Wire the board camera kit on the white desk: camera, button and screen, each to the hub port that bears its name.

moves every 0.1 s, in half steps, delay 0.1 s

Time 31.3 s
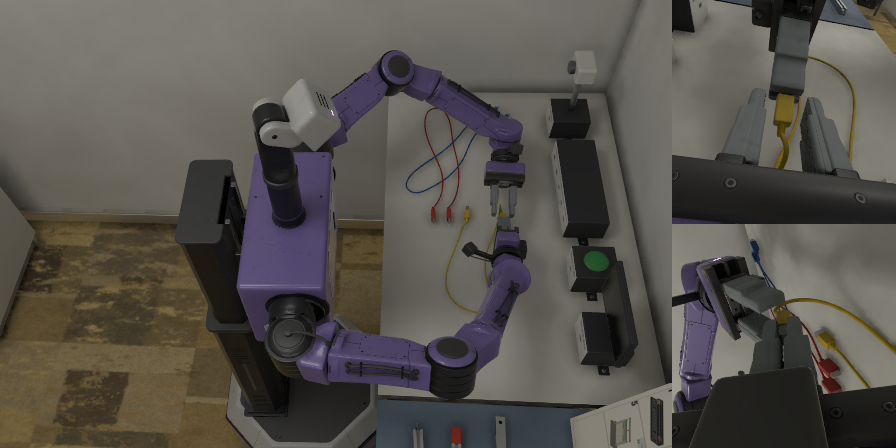C556 R581845482513534593495594466007e533790367 L581845486487527405401500513032e516791557

hold
hold
hold
hold
L500500500500500500480
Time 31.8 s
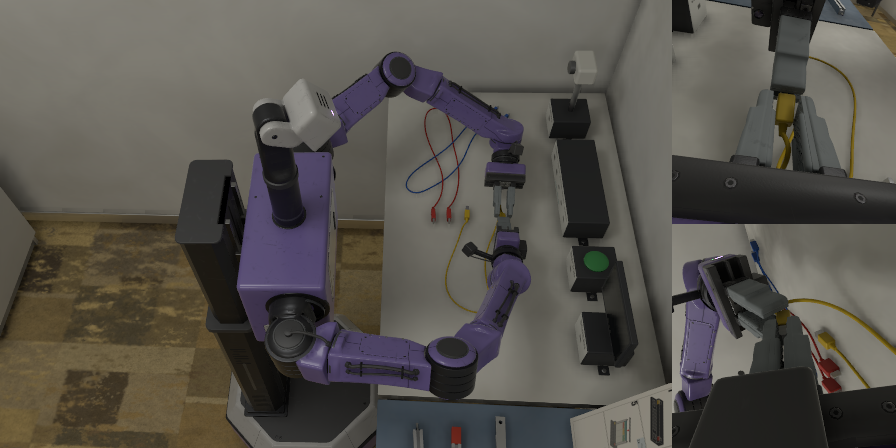C556 R581845482513534593495594466007e533790367 L581846486486526404401500514020e517792557

hold
hold
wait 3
R498500499500500500519
hold
hold
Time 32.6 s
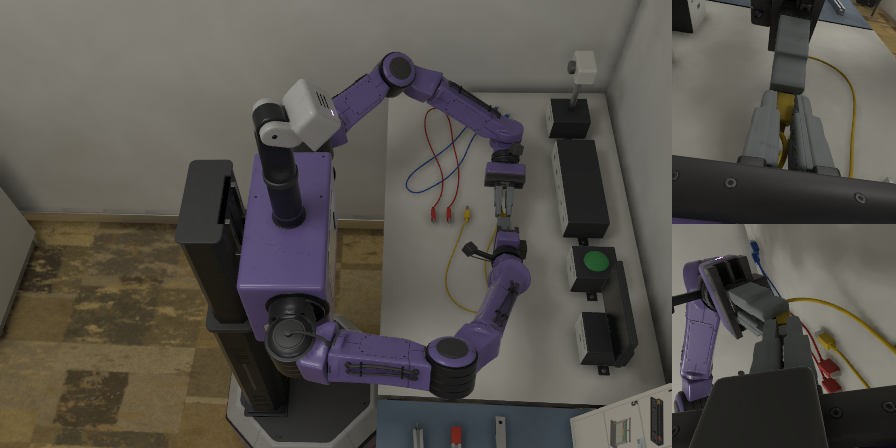C556 R581845482513534593495594466019e533790367 L581846486486526404401500514014e517792557

hold
R498490479
R492474440
R489460416 L501498502502492501500
R489456414 L504492507504478501500e466496530
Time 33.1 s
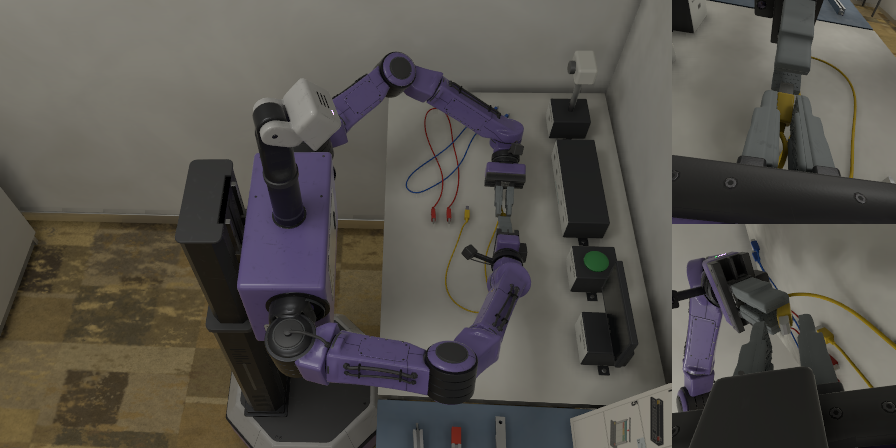C556 R580843477513535593495594466026e532789364 L581846486486526404401500514014e517792557

R491464437 L512490518508462500500
R493478465 L518492532513446499500
R496490486500498500500 L522498546514436502500
L525502557514430502500
L529506567513430504500
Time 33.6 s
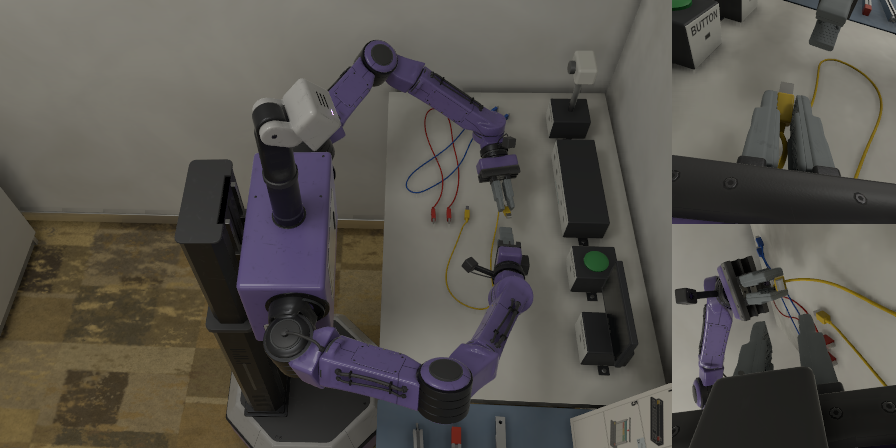C556 R578838467513534593495594466026e528783354 L584845491516533407401499483014e507789565

L530508575515428504500
L533512582515428506500
L535516587514428508500
L537518590512428510500
L539520590509428511500
